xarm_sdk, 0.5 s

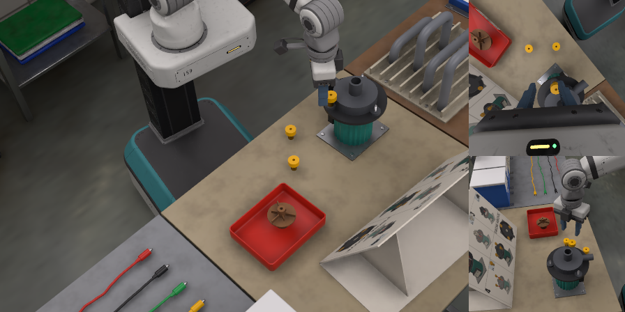R 636 83 200, 0 0 -100, -87 50 0, 45. Camera 1514 -575 1368, -56 27 -78, 53 84 -9
arm.set_servo_cartesian([636.4, 83.3, 200.2, -179.9, 0.2, -119.7])
arm.set_gripper_position(345)

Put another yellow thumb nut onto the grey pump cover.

arm.set_servo_cartesian([646.0, 19.8, 154.5, -179.9, 0.1, -58.8])
